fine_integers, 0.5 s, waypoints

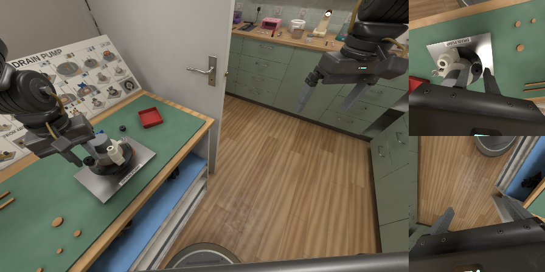R 425 -318 1125, 0 0 -100, 0 100 0, 110. L 387 307 1002, 0 0 -100, -50 86 0, 31. Camera 129 -5 1360, 67 -4 -74, -6 -100 0
42463,-31815,112492,-5,-31412,-1,11000,38675,30654,100204,-8155,30308,-17,3103

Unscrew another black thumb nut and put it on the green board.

42460,-31838,112486,-3,-31412,-3,11000,38700,30652,100290,-19393,24722,9,1903
